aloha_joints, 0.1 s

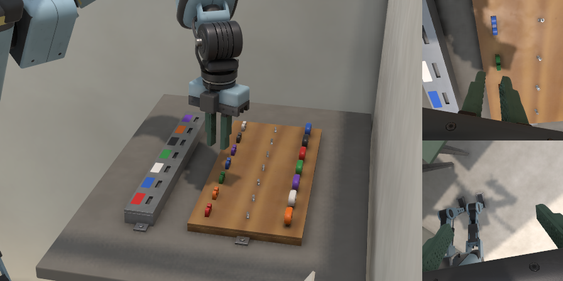R joints 28 127 27 123 -45 89 -138, 331 -320 332, 0 0 -100, 0 -100 0, 110. L joints -3 126 9 110 -66 57 -51, 441 429 106, 0 0 -100, 97 24 0, 20. Torso joints 400. Base. Camera 1327 -462 720, -64 63 -44, 70 72 1
[-0.044, 2.194, 0.153, 1.926, -1.157, 1.003, -0.882, 0.18, 0.494, 2.216, 0.473, 2.153, -0.780, 1.557, -2.410, 1.00, 0.400, 0.000, 0.000, 0.000]

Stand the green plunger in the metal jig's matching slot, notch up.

[-0.097, 2.210, 0.148, 1.903, -1.155, 0.955, -0.770, 0.18, 0.494, 2.216, 0.473, 2.153, -0.780, 1.557, -2.410, 1.00, 0.400, 0.000, 0.000, 0.000]
